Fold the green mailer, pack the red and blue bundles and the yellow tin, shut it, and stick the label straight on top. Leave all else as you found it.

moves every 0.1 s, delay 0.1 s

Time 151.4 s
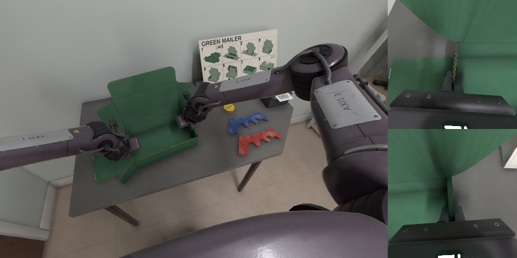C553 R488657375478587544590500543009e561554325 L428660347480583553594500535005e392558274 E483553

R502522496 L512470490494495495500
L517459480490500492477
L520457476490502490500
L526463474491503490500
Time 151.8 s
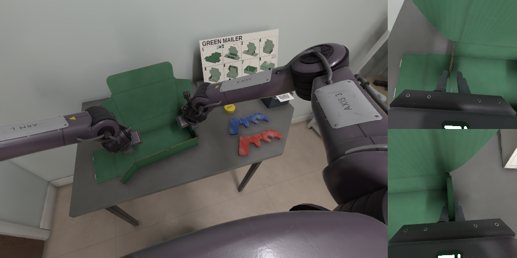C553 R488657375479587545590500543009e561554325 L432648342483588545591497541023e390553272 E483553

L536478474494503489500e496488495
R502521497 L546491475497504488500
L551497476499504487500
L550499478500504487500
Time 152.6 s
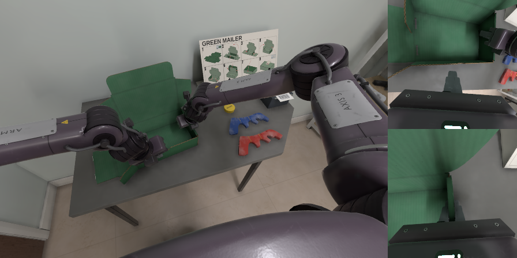C553 R488657375479587545590500543009e561554325 L469639325520590538589467531000e390554271 E483553

L520519522502502493500e512513508
L503509521e506505504
L495504518e503502502
L493502514
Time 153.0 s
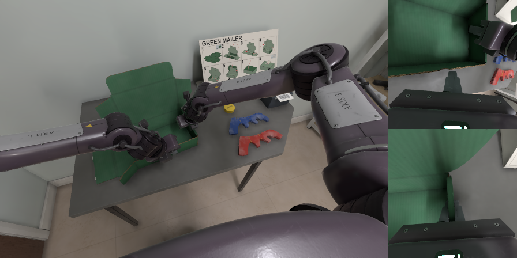C553 R488657375479587545590500543009e561554325 L478647334530587539586458527000e395561275 E483553

L495501510
hold
hold
L493502483497497505500
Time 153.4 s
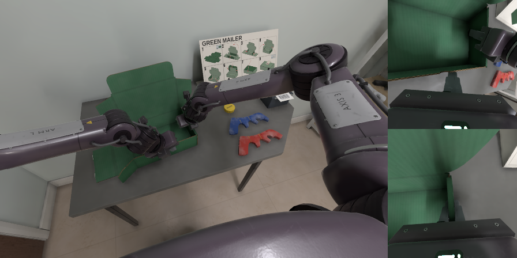C553 R488657376480587545591500542009e561554325 L477647336531587538586458527000e395561275 E483553

L486503462493495510500
L475504456491496512500
L461505461490497513500e491489494
L454506465489497513500e490487493
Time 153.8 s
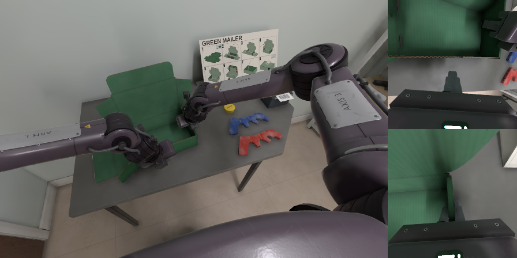C553 R488657375479587544591500542009e561554325 L471648323519593532589470534000e393559274 E483553

L452506468489497513500e491490492
L451507475490497512500e491492491
L450507483491497511500
L453509494494498507500
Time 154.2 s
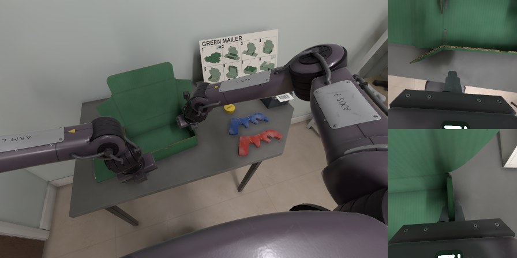C553 R488657375480587545591500542009e561554325 L448651309498599517591495542000e387554269 E483553

L459510506
L465509518499500501500
L471507528
L482505535
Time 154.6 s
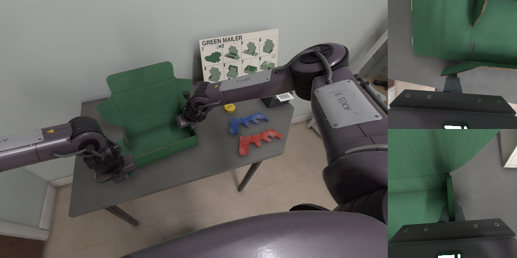C553 R488657375480587545591500542009e562553325 L432654313494599513590500543000e384554264 E483553

L494503539
L509501540e522500524
L522500538e531500530
L531500530
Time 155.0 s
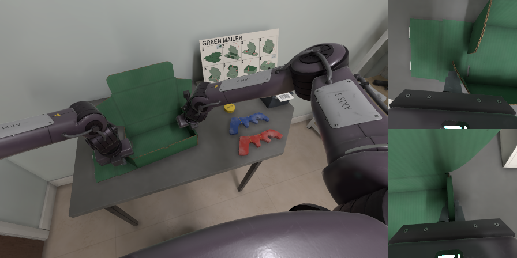C553 R488657375480587545591500542009e561554325 L431656329494599512590500543000e393555274 E483553

L535501518
L536502505
L535504495
L529505488
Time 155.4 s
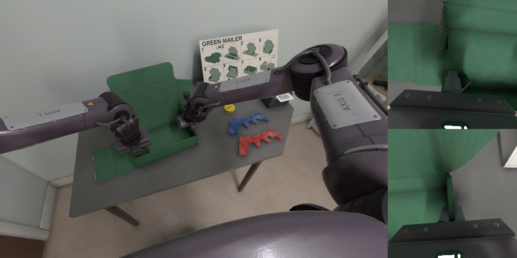C553 R488658375480587545591500542009e561554325 L446656335494599513590500543000e403557281 E483553

L520504487
L509502493
L498501502
R503520497 L481498510
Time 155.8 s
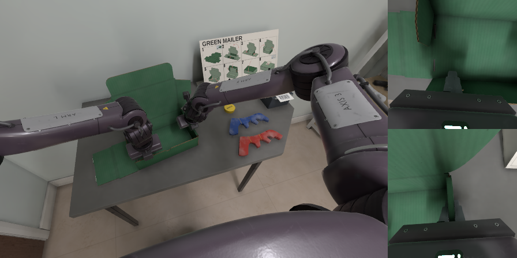C553 R488658375479587544590500544009e561554325 L452657331494599513590500543000e404558282 E483553

L464496515
L457497506
L457498492500500499540
L456497482500501497500
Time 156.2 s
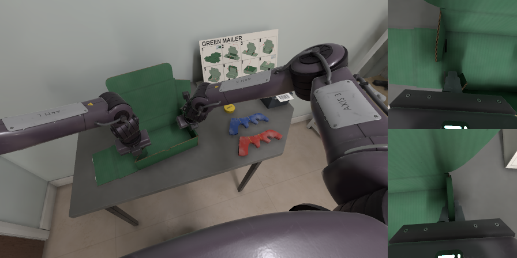C553 R488658375478587544590500544009e561554325 L437656334494599513590500543000e394556275 E483553

L454495479500501496540e464491466
L453497484498500495540e471491468
L452501491496500494540
L450505497494500494527
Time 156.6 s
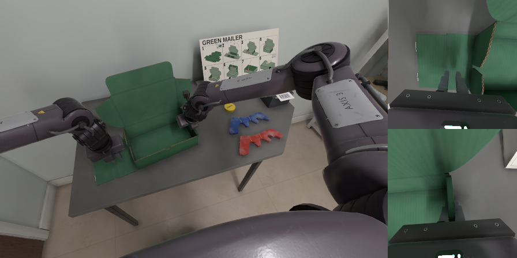C553 R488657375479587544590500544009e562553325 L417654326501599511590495542031e381552261 E483553

L453507500493500494500
L472504502
L491501501499500499500
hold
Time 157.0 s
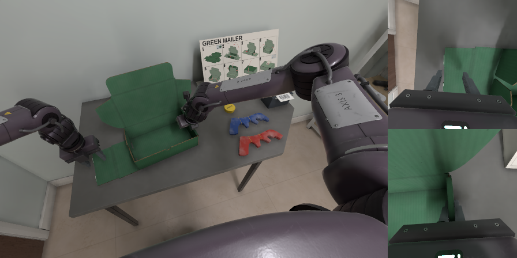C553 R488657375479587544590500544009e562553325 L401656326508600504590491542050e380553259 E483553

hold
hold
hold
L501501502
L501501503
